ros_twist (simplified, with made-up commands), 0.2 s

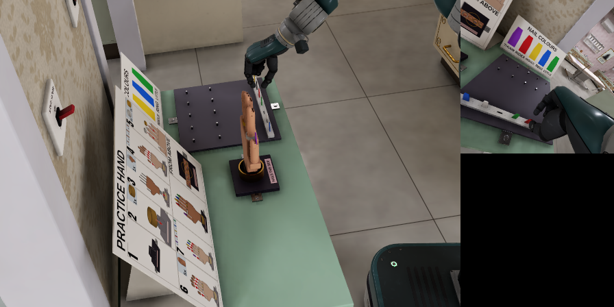R 538 -255 50, 10 2 -100, 100 0 10, 4, tips 15 33 124, 15 61 126, 6 43 74, -10 41 66, -22 39 59. Base. Camera 527 901 905, 6 -72 -69, -100 -3 -6

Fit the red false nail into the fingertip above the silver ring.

twist: {linear: {x: -0.004, y: 0.000, z: -0.074}, angular: {x: -0.05, y: 0.00, z: 0.09}}
gripper: {position: 0.004}
thumb: {thumb_x: 0.000, thumb_y: 0.000, thumb_z: 0.000}
index: {index_x: 0.000, index_y: 0.000, index_z: 0.000}
middle: {middle_x: 0.000, middle_y: 0.000, middle_z: 0.000}
ring: {ring_x: 0.000, ring_y: 0.000, ring_z: 0.000}
little: {little_x: 0.000, little_y: 0.000, little_z: 0.000}
cmd_vel: {linear: {x: 0.000, y: 0.000}, angular: {z: 0.00}}
